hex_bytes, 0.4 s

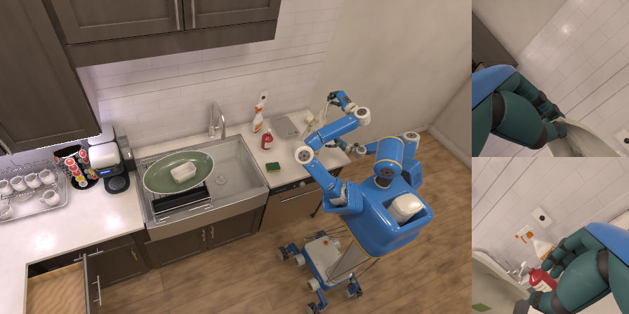R 683 1325 1266, -98 9 -17, -17 0 99, 30, tips 15 24 124, 21 69 125, 4 70 125. L 566 914 1186, -33 71 62, 33 70 -63, 0, tips 16 -38 124, 22 -53 126, 6 -52 126. Base. Camera 2475, 5 77 64, 100 -7 0

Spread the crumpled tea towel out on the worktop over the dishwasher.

7FA7FF95B800800800AEE800800800800800800800800800800800800800800800FFF800800800800800800800800800800800800
